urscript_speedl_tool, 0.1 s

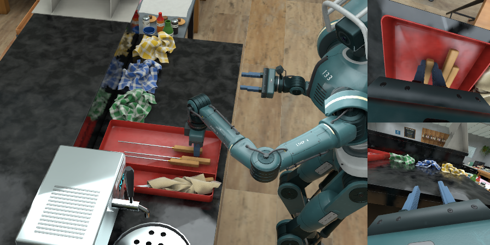R 253 1328 1716, -99 2 15, 13 -42 90, 47. L 62 1342 1340, 0 100 0, -15 0 -99, 17. Base. Camera 1359, 1 67 74, 100 -1 0

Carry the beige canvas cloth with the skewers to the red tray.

speedl(in_tool([0.000, 0.000, 0.000, 0.00, 0.00, 0.00]), a=5) # right
rq_move(146) # right
speedl(in_tool([0.000, 0.000, 0.000, 0.00, 0.00, 0.00]), a=5) # left
rq_move(225) # left
set_base([0.000, 0.000, 0.00])
